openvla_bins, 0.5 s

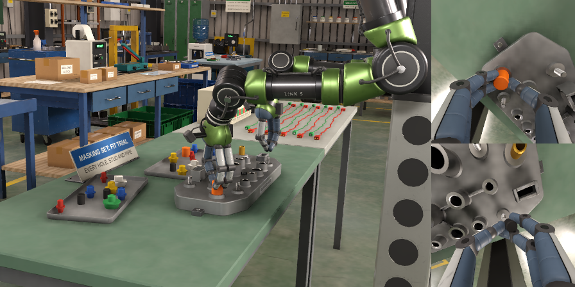R 150 10 1548, 1 96 26, 59 -22 78, 0, tips 0 -4 141, 12 19 149, -12 -3 141. L 2 88 1257, 1 99 17, -48 -14 86, 14, tips 0 15 143, 12 -16 146, -12 -17 146. Base. Camera 430, 3 -98 -22

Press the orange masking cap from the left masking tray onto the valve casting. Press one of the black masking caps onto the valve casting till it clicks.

126 138 126 169 167 159 0 128 128 128 128 128 128 128 128 128 128 128 128 128 128 128 1 128 128 128 128 128 128 128 128 128 128 128 128
